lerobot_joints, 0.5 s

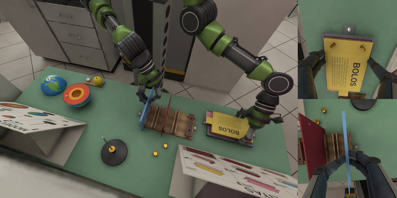R joints -58 13 78 21 -53 125, 372 252 108, 25 4 -97, 18 -98 0, 1, tips 0 -9 144, 12 9 146, -12 9 146. L joints 72 11 69 38 -66 107, 286 649 37, -1 -3 -100, 98 17 -1, 98, tips 0 56 145, 12 -59 146, -12 -59 146. Torso joints 835. Base. Camera 684 419 653, -49 -26 -83, -45 89 -1
{"right_j1.pos": -57.8, "right_j2.pos": 12.6, "right_j3.pos": 77.8, "right_j4.pos": 21.1, "right_j5.pos": -52.8, "right_j6.pos": 125.0, "right_grip.pos": 1, "right_thumb_x.pos": 0.0, "right_thumb_y.pos": -9.1, "right_thumb_z.pos": 144.2, "right_index_x.pos": 11.5, "right_index_y.pos": 9.1, "right_index_z.pos": 145.9, "right_middle_x.pos": -11.5, "right_middle_y.pos": 8.9, "right_middle_z.pos": 146.0, "left_j1.pos": 72.0, "left_j2.pos": 11.2, "left_j3.pos": 69.2, "left_j4.pos": 38.5, "left_j5.pos": -66.0, "left_j6.pos": 106.8, "left_grip.pos": 78, "left_thumb_x.pos": 0.0, "left_thumb_y.pos": 56.2, "left_thumb_z.pos": 145.0, "left_index_x.pos": 11.5, "left_index_y.pos": -58.7, "left_index_z.pos": 146.4, "left_middle_x.pos": -11.5, "left_middle_y.pos": -58.8, "left_middle_z.pos": 146.5, "t1.pos": 835.3, "forward.pos": 0.0, "left.pos": 0.0, "turn_left.pos": 0.0}

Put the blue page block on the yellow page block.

{"right_j1.pos": -57.8, "right_j2.pos": 12.6, "right_j3.pos": 77.9, "right_j4.pos": 21.1, "right_j5.pos": -52.8, "right_j6.pos": 125.1, "right_grip.pos": 0, "right_thumb_x.pos": 0.0, "right_thumb_y.pos": 11.4, "right_thumb_z.pos": 133.0, "right_index_x.pos": 11.5, "right_index_y.pos": -6.4, "right_index_z.pos": 138.4, "right_middle_x.pos": -11.5, "right_middle_y.pos": -6.7, "right_middle_z.pos": 138.3, "left_j1.pos": 72.0, "left_j2.pos": 11.3, "left_j3.pos": 69.1, "left_j4.pos": 38.5, "left_j5.pos": -66.0, "left_j6.pos": 106.7, "left_grip.pos": 80, "left_thumb_x.pos": 0.0, "left_thumb_y.pos": 58.6, "left_thumb_z.pos": 144.9, "left_index_x.pos": 11.5, "left_index_y.pos": -61.0, "left_index_z.pos": 146.3, "left_middle_x.pos": -11.5, "left_middle_y.pos": -61.0, "left_middle_z.pos": 146.5, "t1.pos": 835.4, "forward.pos": 0.0, "left.pos": -0.1, "turn_left.pos": 0.0}
